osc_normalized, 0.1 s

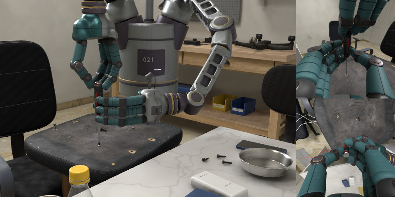R 821 -259 208, 0 0 -100, -50 86 0, 17, tips 0 -21 231, 37 7 232, 0 25 234, -37 20 235. L 836 -236 112, 18 -98 0, -98 -18 0, 20, tips 0 30 232, 37 -24 234, 0 -18 235, -37 -11 235. Camera 2074 -178 461, -97 8 -25, 8 100 1

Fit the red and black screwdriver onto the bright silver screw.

[0.003, -0.002, 0.001, 0.002, 0.000, 0.067, 0.98, 0.000, 0.000, 0.000, 0.000, 0.000, 0.000, 0.000, 0.000, 0.000, 0.000, 0.000, 0.000, 0.000, 0.000, 0.000, 0.000, 0.000, 0.000, 0.84, 0.000, 0.000, 0.000, 0.000, 0.000, 0.000, 0.000, 0.000, 0.000, 0.000, 0.000, 0.000]
